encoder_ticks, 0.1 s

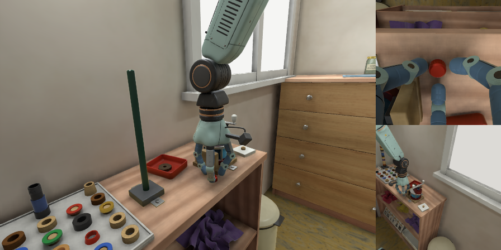R joints 13 28 112 4 30 -54, 415 -107 24, -1 -1 -100, 79 61 -1, 30, tips 0 -23 147, 20 11 147, -20 12 147. Torso joints 194. Base. Camera 302 323 289, 37 -89 -28, -93 -37 -5
2199,2370,3321,2093,2389,1430,30,0,-23,147,20,11,147,-20,12,147,194,0,0,2048

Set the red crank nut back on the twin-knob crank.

2200,2381,3320,2095,2378,1427,21,0,-18,147,16,9,147,-16,9,147,194,0,0,2048
